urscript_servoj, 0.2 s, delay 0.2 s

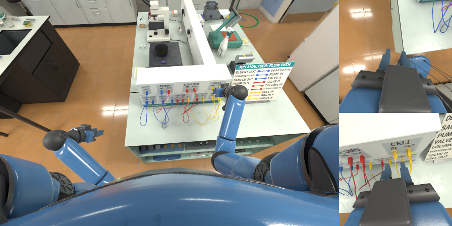R joints 20 10 112 15 -82 -20, 593 -346 1044, 67 2 -74, 4 -100 2, 28. L joints 42 -8 135 27 -108 -47, 382 360 1026, 48 -15 -87, -30 -95 0, 30. Torso joints 760. Base. Camera 98 -5 1669, 50 -4 -87, -8 -100 0
servoj([0.3544, 0.1705, 1.9598, 0.2531, -1.4338, -0.3444]) # right
rq_move(180) # right
servoj([0.7376, -0.1393, 2.3481, 0.4693, -1.8862, -0.8196]) # left
rq_move(175) # left
set_torso([0.760])
set_base([0.000, 0.000, 0.0000])

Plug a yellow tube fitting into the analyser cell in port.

servoj([0.5184, 0.0024, 2.2180, 0.3619, -1.7032, -0.5844]) # right
rq_move(172) # right
set_base([0.000, 0.000, -0.0001])
